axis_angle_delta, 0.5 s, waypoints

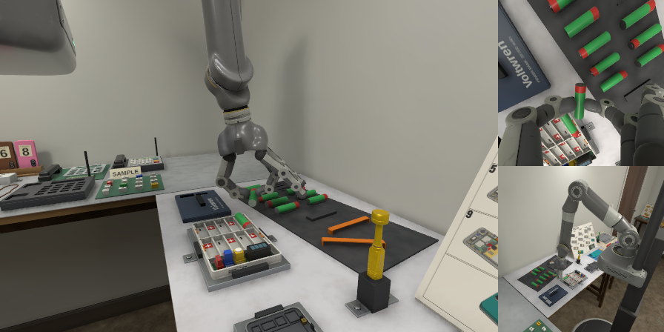R 478 102 55, 17 -3 -98, 81 -57 16, 10, tips 0 -19 158, 30 114 166, 0 14 161, -30 111 167. Camera 184 -407 270, 47 85 -24, 87 -49 -3

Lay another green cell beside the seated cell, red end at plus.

position: -7.8 -4.7 -0.8; rotation: 0.11 0.01 0.99 26.4; gripper: 0.0; thumb: 0.0 0.3 -0.1; index: 0.0 0.3 -0.3; middle: 0.0 -0.3 -0.1; ring: 0.0 0.0 0.0
